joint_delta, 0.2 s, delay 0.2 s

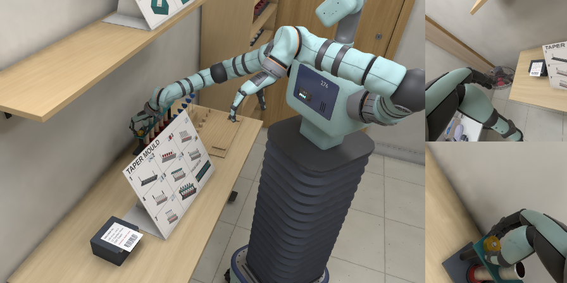R joints 27 52 -25 74 50 -71 71, 534 -478 125, 0 1 -100, 84 -55 0, 20, tips 7 22 104, 21 53 105, 7 56 105. L joints 123 64 -86 109 122 -96 101, 439 114 551, 0 0 -100, -100 0 0, 81, tips 13 10 103, 18 -89 104, 3 -90 105. Torso joints 430. Base. Camera 949 743 1067, -43 -67 -61, -86 51 5

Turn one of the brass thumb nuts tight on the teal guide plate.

R501499501500499497504504t500497500i500502500m499503500 L500500500500500500500500 B500500500
